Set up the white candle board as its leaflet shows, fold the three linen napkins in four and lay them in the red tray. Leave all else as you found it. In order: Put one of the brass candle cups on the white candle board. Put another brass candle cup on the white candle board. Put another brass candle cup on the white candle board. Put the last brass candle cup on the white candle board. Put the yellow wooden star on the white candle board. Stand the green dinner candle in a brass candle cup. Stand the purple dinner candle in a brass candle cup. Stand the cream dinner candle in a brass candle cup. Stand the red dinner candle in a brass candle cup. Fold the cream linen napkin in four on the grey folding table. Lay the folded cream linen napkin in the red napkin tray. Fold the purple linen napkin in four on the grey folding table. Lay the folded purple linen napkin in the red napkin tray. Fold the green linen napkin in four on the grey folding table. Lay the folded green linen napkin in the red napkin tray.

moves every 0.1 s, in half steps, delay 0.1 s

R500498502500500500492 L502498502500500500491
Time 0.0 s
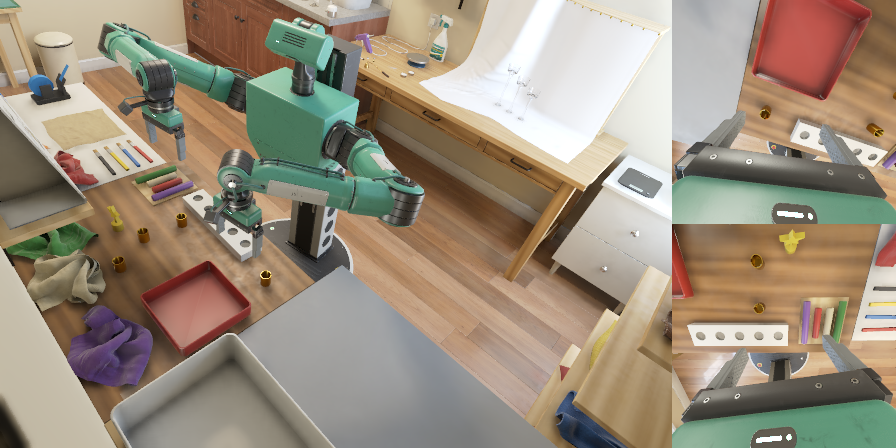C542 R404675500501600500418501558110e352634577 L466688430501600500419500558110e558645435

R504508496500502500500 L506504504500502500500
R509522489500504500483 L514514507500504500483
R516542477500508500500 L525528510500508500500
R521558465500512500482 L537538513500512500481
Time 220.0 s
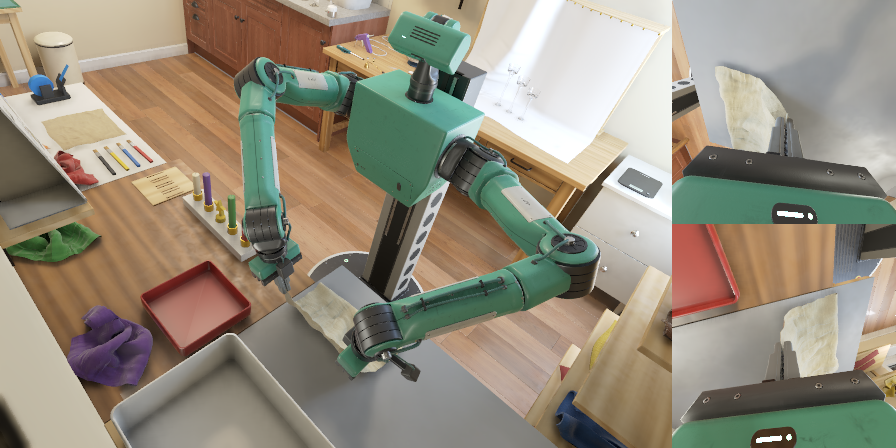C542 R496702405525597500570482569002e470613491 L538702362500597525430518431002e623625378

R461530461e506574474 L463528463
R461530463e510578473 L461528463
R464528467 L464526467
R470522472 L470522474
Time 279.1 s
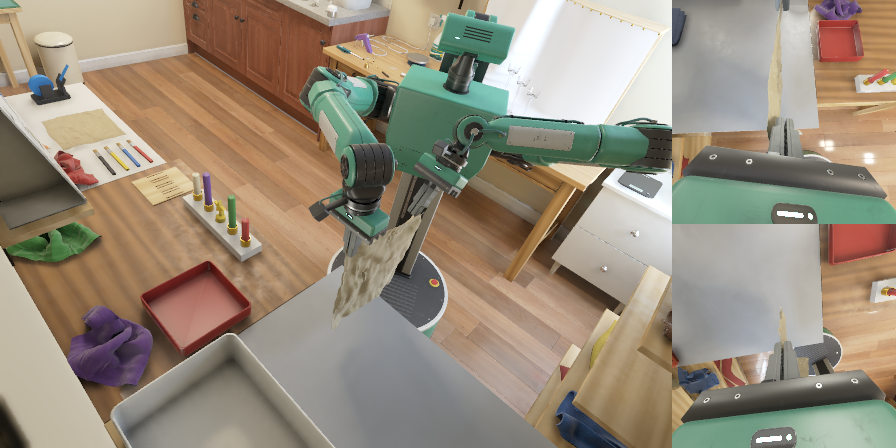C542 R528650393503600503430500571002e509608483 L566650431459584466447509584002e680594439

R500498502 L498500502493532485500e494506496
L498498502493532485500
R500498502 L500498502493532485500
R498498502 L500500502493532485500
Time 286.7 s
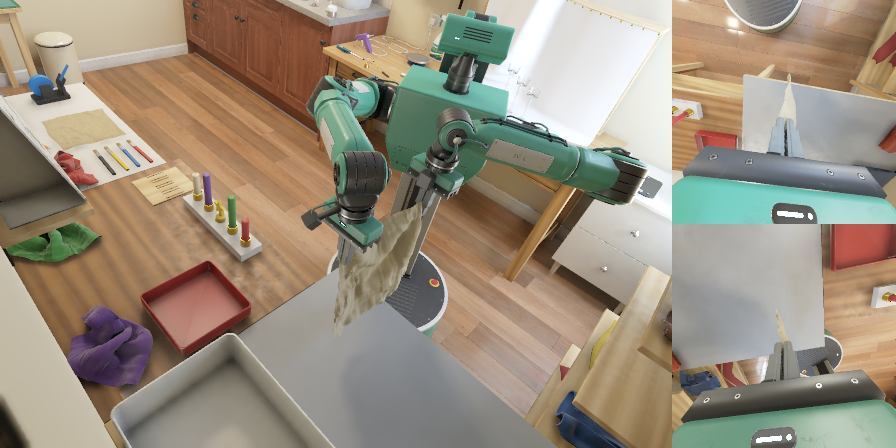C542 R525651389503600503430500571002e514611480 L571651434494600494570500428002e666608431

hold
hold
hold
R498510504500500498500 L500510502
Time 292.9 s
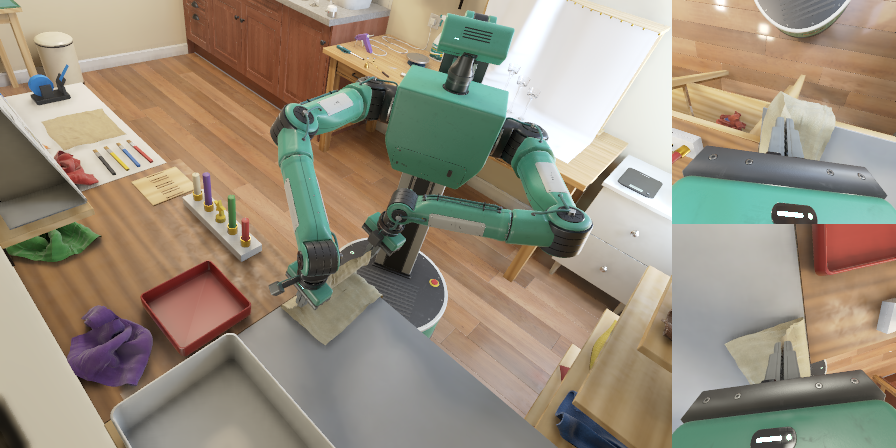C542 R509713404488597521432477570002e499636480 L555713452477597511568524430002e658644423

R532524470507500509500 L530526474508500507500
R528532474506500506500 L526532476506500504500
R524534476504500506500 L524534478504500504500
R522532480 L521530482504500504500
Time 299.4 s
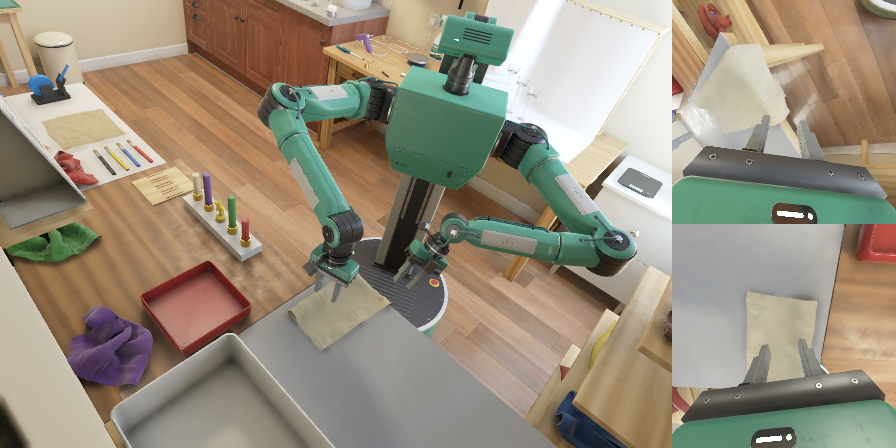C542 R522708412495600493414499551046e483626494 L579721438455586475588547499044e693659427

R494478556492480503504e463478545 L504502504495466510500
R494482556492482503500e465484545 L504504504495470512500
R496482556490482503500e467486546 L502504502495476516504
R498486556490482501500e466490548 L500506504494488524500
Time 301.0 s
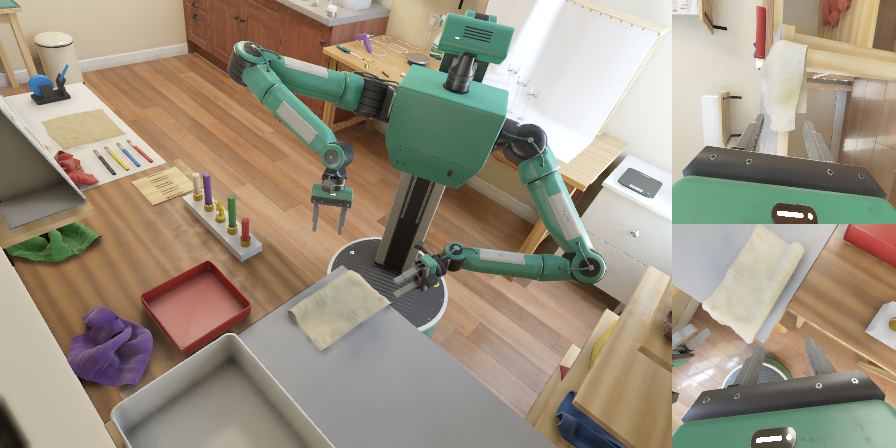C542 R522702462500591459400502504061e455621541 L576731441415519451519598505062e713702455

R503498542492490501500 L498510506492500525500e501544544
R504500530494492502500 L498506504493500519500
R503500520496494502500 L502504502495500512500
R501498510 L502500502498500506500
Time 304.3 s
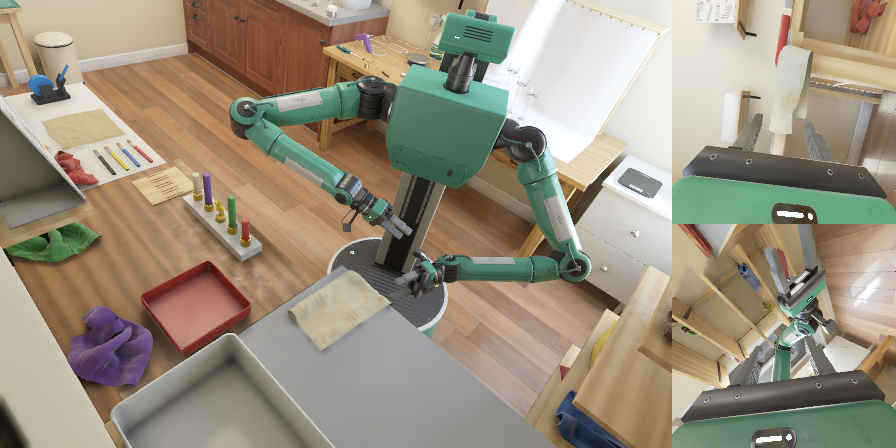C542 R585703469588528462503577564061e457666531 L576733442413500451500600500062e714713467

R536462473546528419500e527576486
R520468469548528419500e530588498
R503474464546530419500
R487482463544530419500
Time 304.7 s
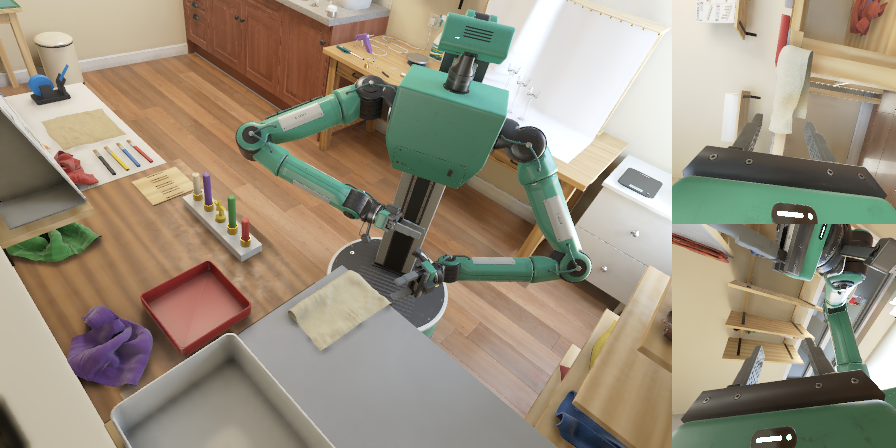C542 R591697463586495449549539578061e462679530 L576733442413500451500600500062e714713467

R473496462544530419500
R460508465542530421500
R450522468538532423500
R444534476536532426500
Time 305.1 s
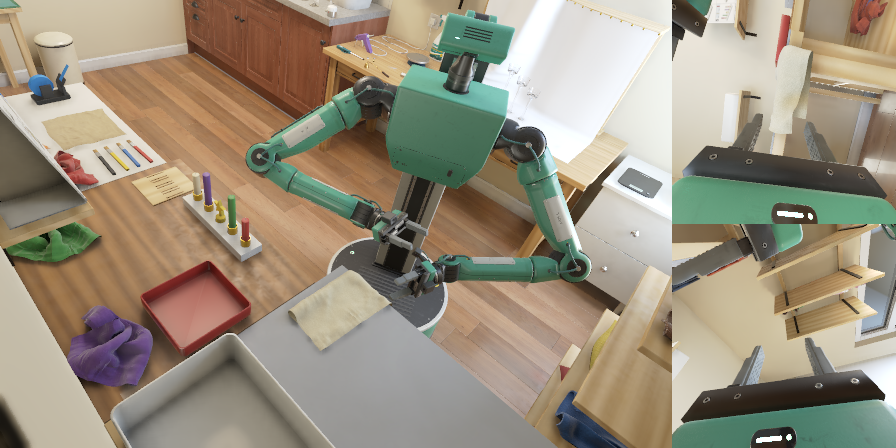C542 R585696454559470425571474566061e469698534 L576733442413500451500600500062e714713467

R441544484531532430500e542566535
R440554492529534434500e542560535
R442560502527534438500e541556539
R443564510522534443500e541552541
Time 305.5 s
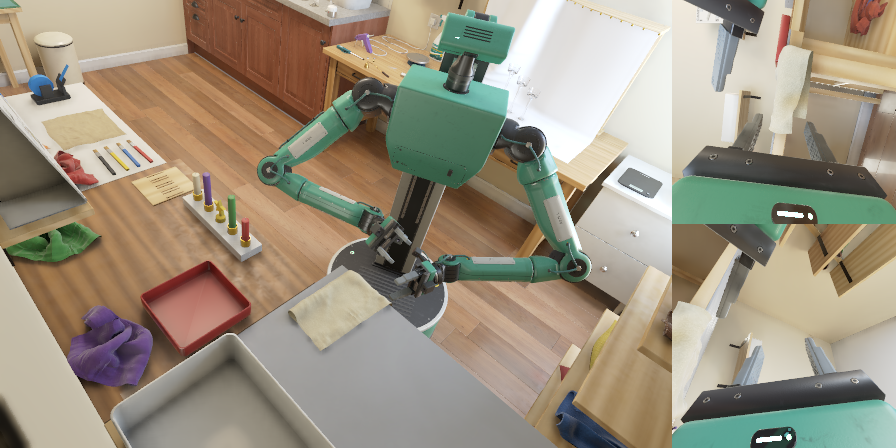C542 R572706450520469407555425537061e478713542 L576733442413500451500600500062e714713467

R447566516520534449500e539546541
R450564522517532455500e535540539
R456560527515530461500e531534536
R464554527512526467500e530528534
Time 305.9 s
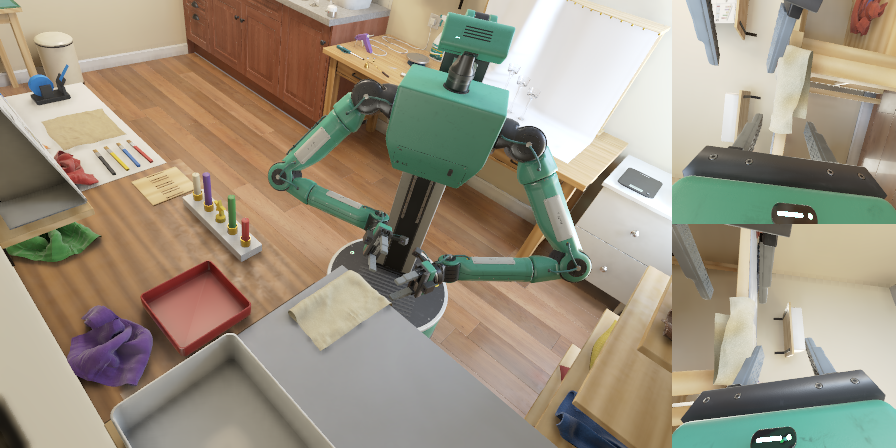C542 R560720454486483403527405513061e487723551 L576733442413500451500600500062e714713467

R472548528510524473500e528524530
R476540526508522479500e522518524
R480534525505516482500e517514519
R487524519505512486500e511510513
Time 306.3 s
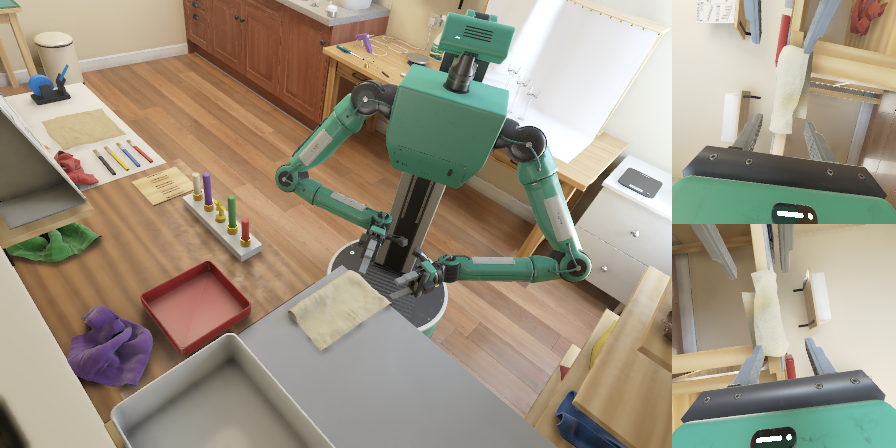C542 R554732460466496406507400502061e492728558 L576733442413500451500600500062e714713467

R493512512503508492500
R498504506
hold
hold
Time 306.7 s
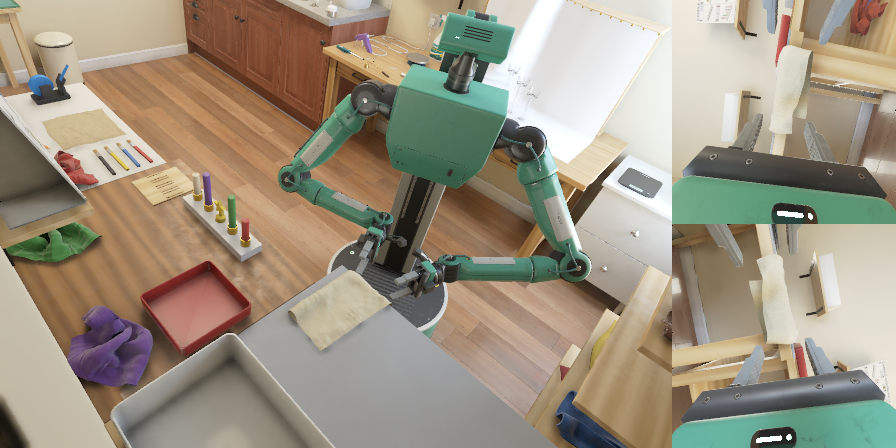C542 R552735462460500408500400500061e494730560 L576733442413500451500600500062e714713467

R500498500500500500512 L498500502500500500509
R500496496 L494502500
R501496490500500500515 L488504495500500500525
R499498484 L481508491
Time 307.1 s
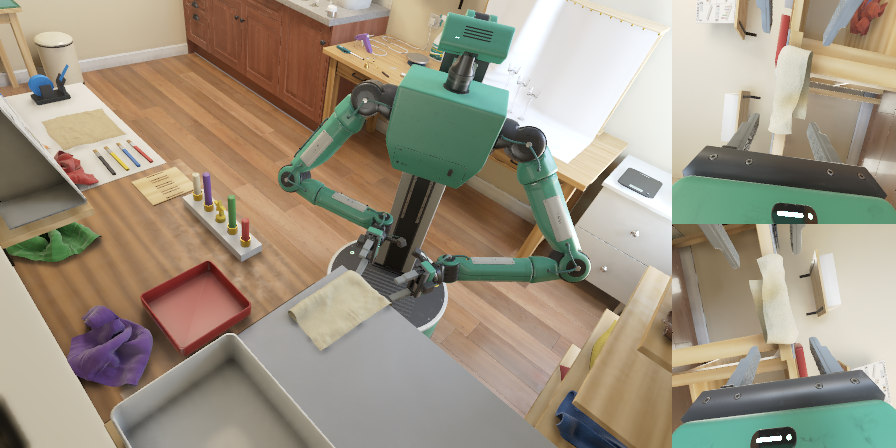C542 R551735462460500408500400500073e494730560 L575734442413500451500600500071e714713467

R496498480 L475510488
R492498477 L471506488
R488498477 L469502484
R486498477 L469500482
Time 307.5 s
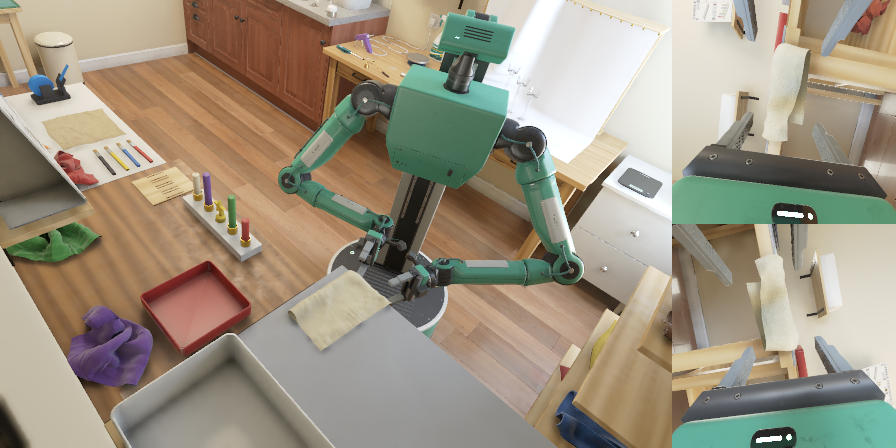C542 R551735457460500408500400500088e494730558 L570736439413500451500600500088e709716465

R486498477 L471500482
R486498479 L471498482
R486498479 L469496484
R487498481 L473498486
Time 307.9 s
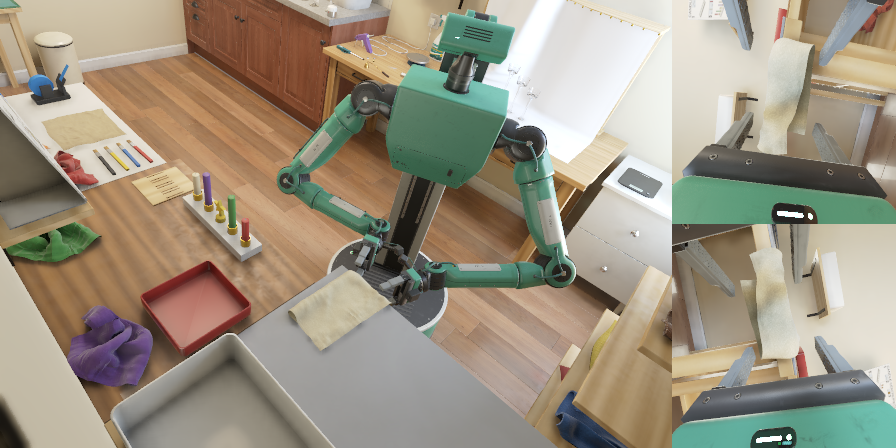C542 R547735452460500408500400500088e493729555 L563736435413500451500600500088e702717463

R489498483 L479498486
R493498489 L485498491
R496498494e495496490 L490498495
R498498498
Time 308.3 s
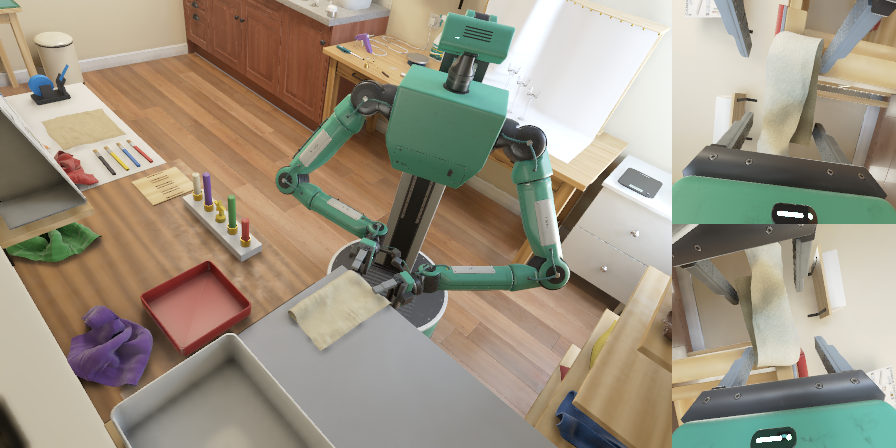C542 R545735448460500408500400500088e493728554 L558736432413500451500600500088e697718462

hold
L500498502
hold
R500498502500500500492 L500498502500500500492
R502494502 L502492502e501492492
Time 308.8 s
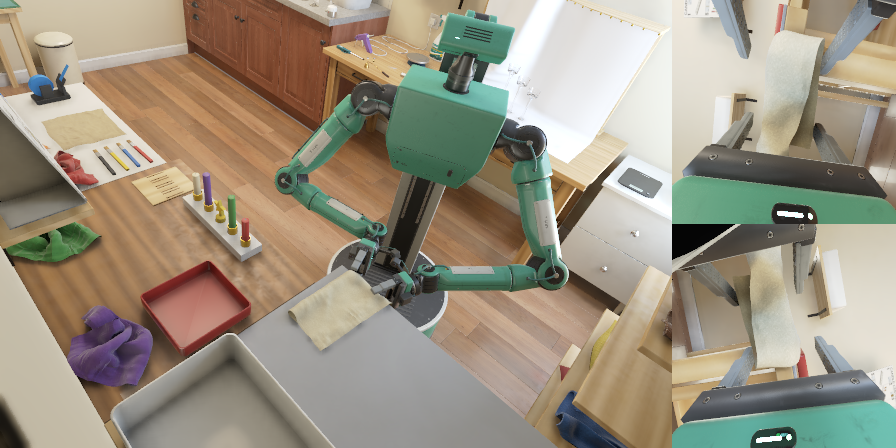C542 R544735448460500408500400500088e492727553 L557736432413500451500600500087e697718461

R504490504500500500487 L504486504500500500495
R506490506 L507488509
R507494511500500500494 L513492513500500500494
R511494511 L515492515
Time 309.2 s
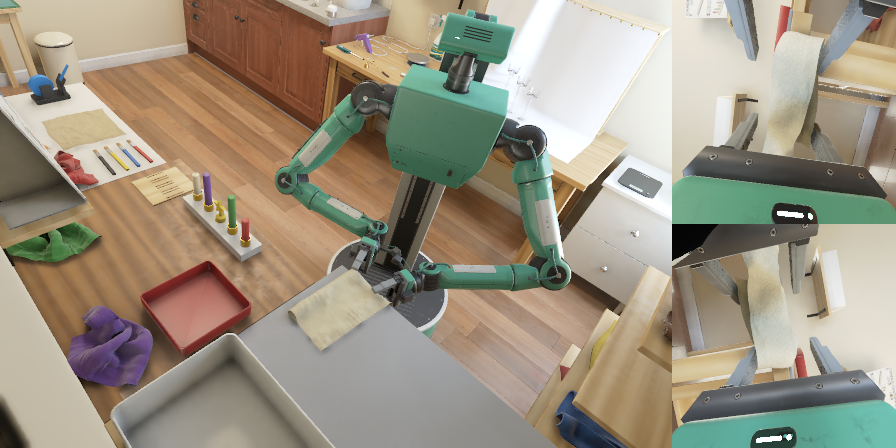C542 R545734448460500409500400500068e492727553 L558734433413500451500600500068e697717460

R513494511500500500493 L515490517500500500493
R513496513 L515490517
R511496513500500500493 L515492515500500502492
R511492513 L515490515
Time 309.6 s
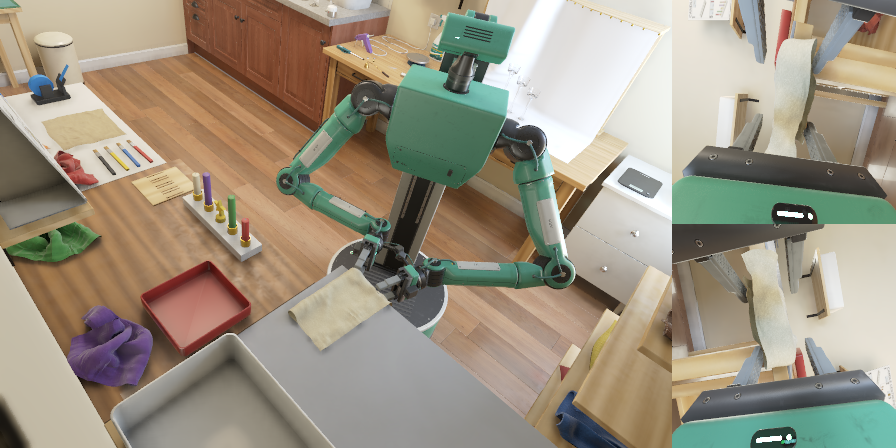C542 R548733451460501408500400499054e493728554 L562732436413500451500600500053e701716461

R511488513498500500492 L513486515500500500491
R511488511 L511486513
R509488509500500500492 L509486511500500500491
R506488506 L507486509
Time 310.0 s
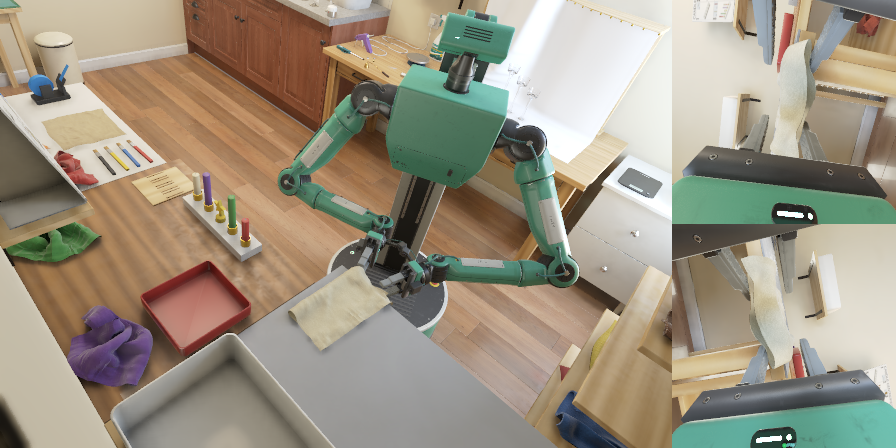C542 R550731453460500408500400500038e494729554 L565730439413500451500600500036e704716462

R504488504500500500493 L504486504498500500493
R502490502 L500486502
R498490502500500500497 L498488500500500500495
R494494498 L496494498
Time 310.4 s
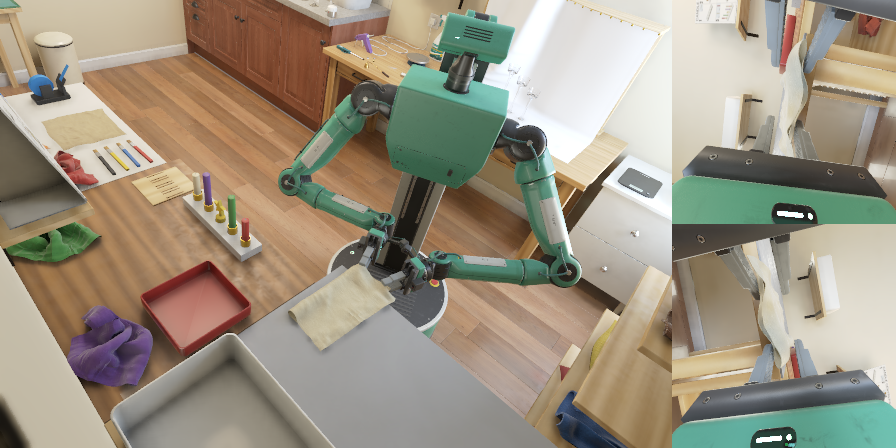C542 R551729453460501408500400500028e495730554 L565727439413500451500600500023e705715462

R492498493 L492498493
R491500491 L492500493e491496491
R492500493 L492498495
R496498498
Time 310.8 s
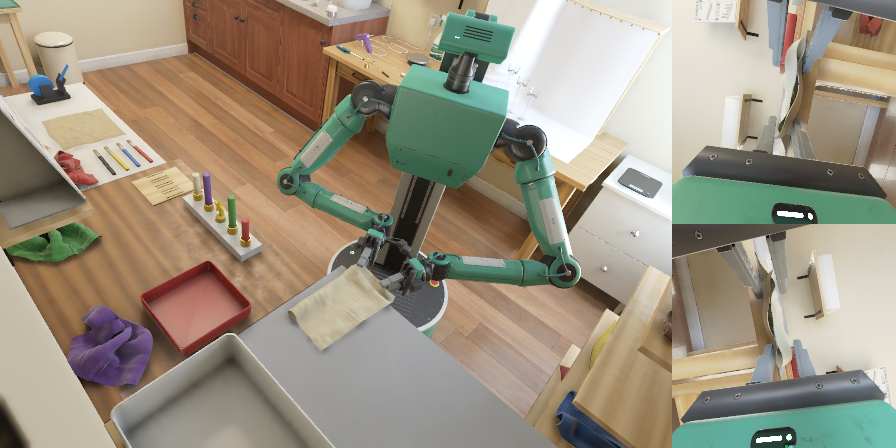C542 R549729452460501408500400500028e494729554 L564727438413500451500600500023e704714461

hold
hold
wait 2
R500500502500500500472 L500500500500500500490
L500500500500500500490
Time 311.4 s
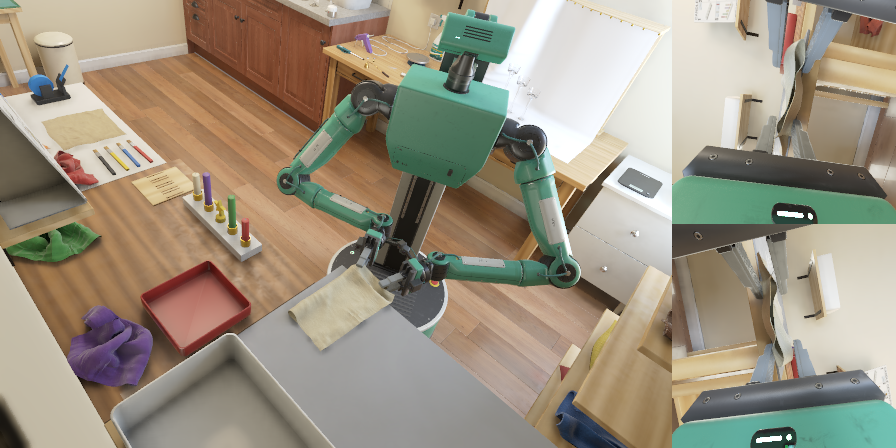C542 R549728451460501408500400499028e494728554 L563727438413500451500600500023e703714460

L500498502500500500490
hold
hold
hold
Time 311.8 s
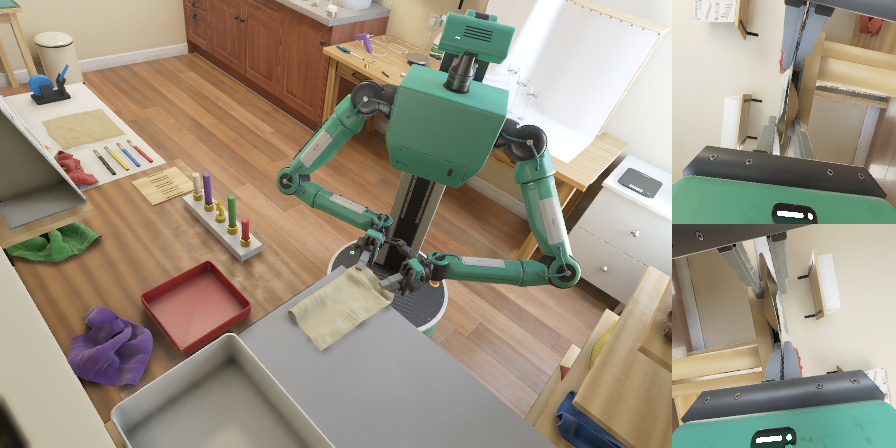C542 R548729452460501408500400499002e494728554 L563727437413500451500600500023e703714460

L502498502500500500493
L502498502500500500493
L500498502500500500495
hold
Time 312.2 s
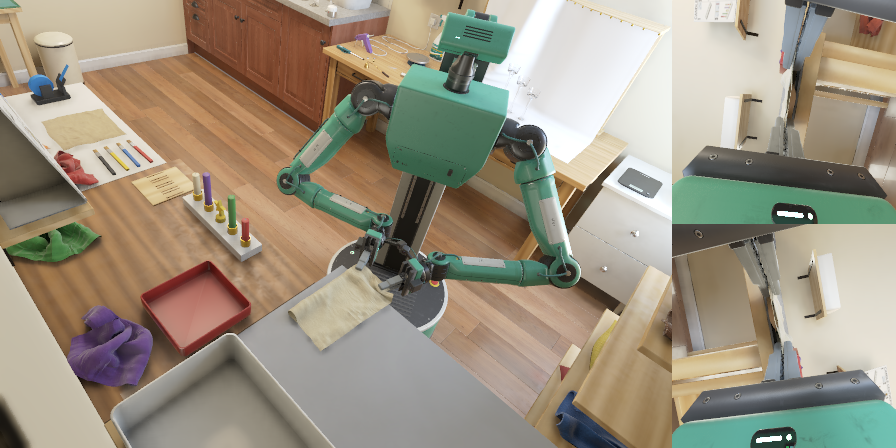C542 R548729452460501408500400499002e494728554 L563727437413500451500600500003e703714460

hold
hold
R500490500502500496500 L500490498504500496500
R496482498509500491500 L498482496509500491500
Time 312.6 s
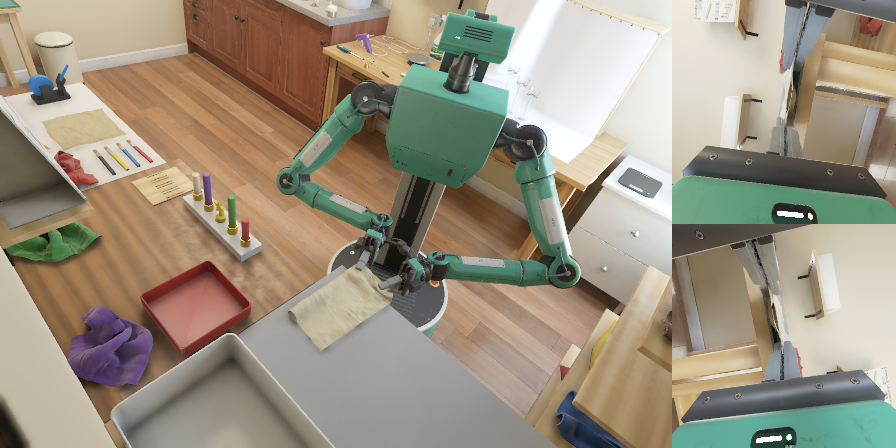C542 R548729452460501408499400499002e494728554 L563727437413501451500600501002e703714460

R494474498515500485500e493494485 L496472496513500485500
R494466498519500481500 L494464494519500481500
R492462497520500479500 L495460492522500480500
R492460497522500478500 L494460494522500478500
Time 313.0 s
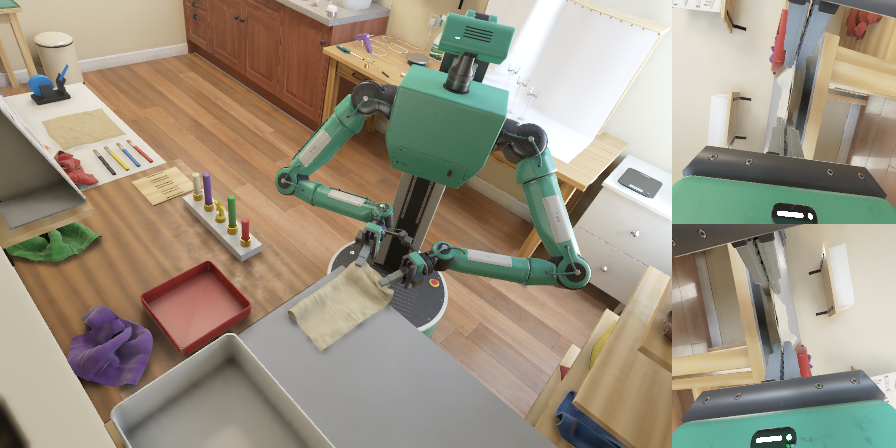C542 R547722450461517410487402487002e493728551 L562720436414516452512598513002e702705451

R494460498522500478500 L494460494524500476500
R494460498522500478500 L495458492524498476500
R490458495522500478500 L493456489522498476500
R487454491522500478500 L489454487522500478500
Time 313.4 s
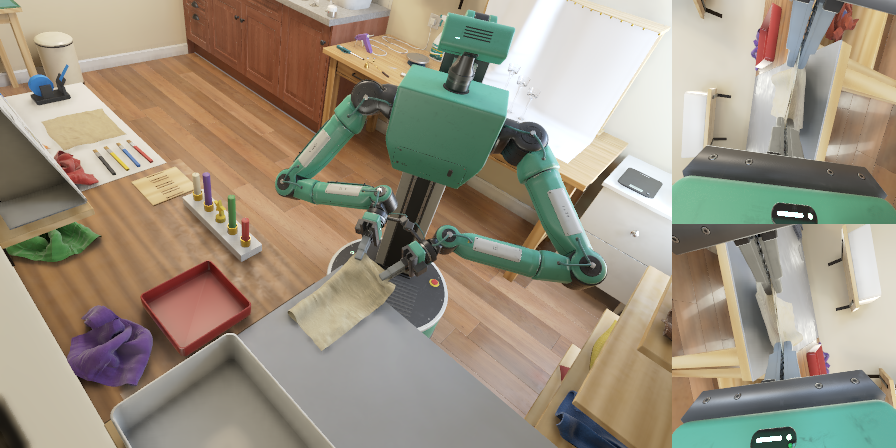C542 R546714449465539415470409471002e493727546 L561712435419539457529591529002e697688438

R483452487522500480500 L483450483522500480500e463402455
R479448484519500481500 L480448478522498480500e459404461
R479448484518500479500 L480448476520498479500
R479448484520500479500 L480446478520500479500
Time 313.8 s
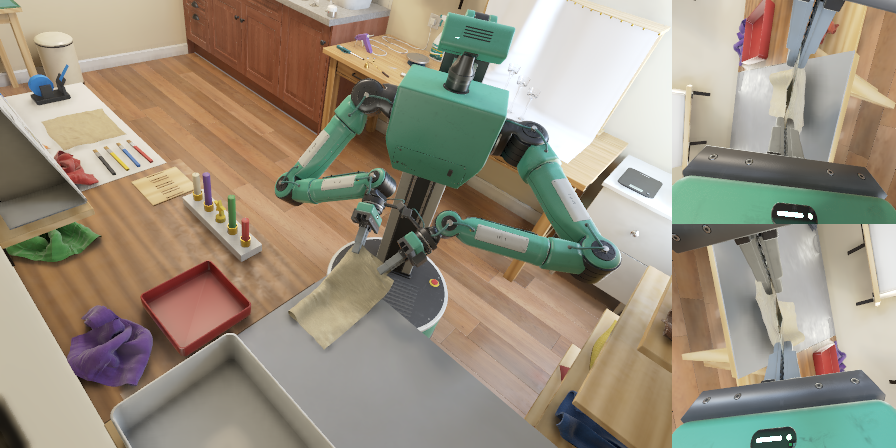C542 R542704445473556422457421457002e494723535 L557702431427558465543580542002e689668428

R477448482519500481500 L480446476520498479500
R477448482519500481500 L480446476520498479500
R477448482519502481500 L478446476519498481500
R477448482517502481500e492456443 L480446476519498481500
